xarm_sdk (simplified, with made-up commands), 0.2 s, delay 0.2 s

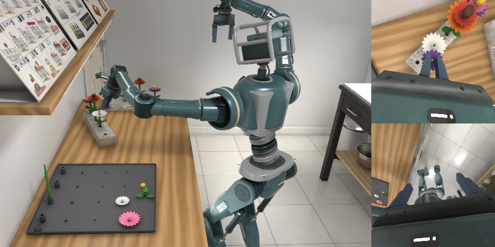R 395 -132 485, 0 0 -100, 0 -100 0, 110. L 610 449 185, 41 16 -90, 36 -93 -1, 13. Base. Camera -841 1236 899, 66 -61 -45, -66 -75 4
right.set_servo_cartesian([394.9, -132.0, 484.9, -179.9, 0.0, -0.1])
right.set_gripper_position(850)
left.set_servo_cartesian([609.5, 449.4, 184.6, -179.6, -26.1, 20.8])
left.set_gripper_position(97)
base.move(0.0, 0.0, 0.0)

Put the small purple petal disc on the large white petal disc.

right.set_servo_cartesian([395.2, -132.4, 484.5, -179.9, 0.0, -0.1])
left.set_servo_cartesian([643.6, 463.3, 181.9, -179.6, -26.1, 20.9])
left.set_gripper_position(3)
base.move(0.1, -0.1, 0.0)
